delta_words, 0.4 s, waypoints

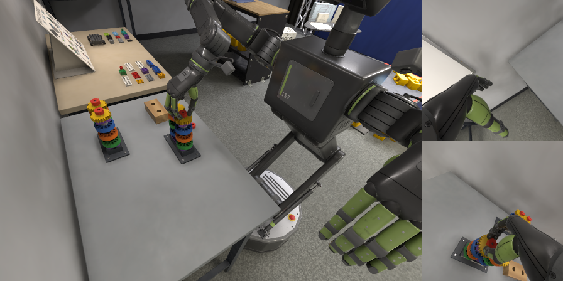R -59 385 493, 0 100 0, -87 0 -49, 18, tips 19 30 124, 24 61 125, 6 65 125, -9 40 58, -22 39 52. L 221 256 121, 0 100 0, 85 0 53, 96, tips 15 12 123, 21 -106 124, 4 -106 125, -13 -107 122, -28 -104 102. Base. Camera 565, 5 71 70, 100 -7 0

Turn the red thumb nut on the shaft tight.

R right 0 tipaway 0 open 9t498496500i500507500m500503500r500500504l500500503 L right 0 B500500500
